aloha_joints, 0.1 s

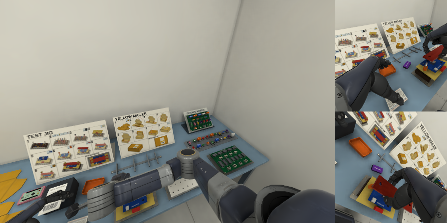R joints -5 61 -83 94 26 -106 85, 405 76 143, -4 -13 -99, 100 -1 -4, 36, tips 15 20 124, 24 71 126, 6 72 126, -10 43 56, -22 42 51. L joints 100 38 -77 95 89 -77 -27, 412 304 147, 0 -56 -83, -94 29 -19, 96, tips 15 12 123, 21 -106 124, 4 -106 125, -13 -107 122, -28 -104 102. Torso joints 651. Base. Camera 117 -29 715, 80 -30 -53, -35 -94 0
[1.747, 0.666, -1.336, 1.653, 1.561, -1.344, -0.472, 1.00, 0.015, 0.012, 0.123, 0.021, -0.106, 0.124, 0.004, -0.106, 0.125, -0.013, -0.107, 0.122, -0.028, -0.104, 0.102, -0.093, 1.067, -1.447, 1.636, 0.456, -1.845, 1.491, 0.38, 0.015, 0.020, 0.124, 0.024, 0.071, 0.126, 0.006, 0.072, 0.126, -0.010, 0.043, 0.056, -0.022, 0.042, 0.051, 0.651, 0.000, 0.000, 0.000]

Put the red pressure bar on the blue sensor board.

[1.747, 0.666, -1.336, 1.653, 1.561, -1.344, -0.472, 1.00, 0.015, 0.012, 0.123, 0.021, -0.106, 0.124, 0.004, -0.106, 0.125, -0.013, -0.107, 0.122, -0.028, -0.104, 0.102, -0.090, 1.051, -1.461, 1.611, 0.443, -1.823, 1.482, 0.22, 0.018, 0.049, 0.115, 0.022, 0.056, 0.122, 0.006, 0.059, 0.120, -0.010, 0.043, 0.056, -0.022, 0.041, 0.052, 0.651, 0.000, 0.000, 0.000]
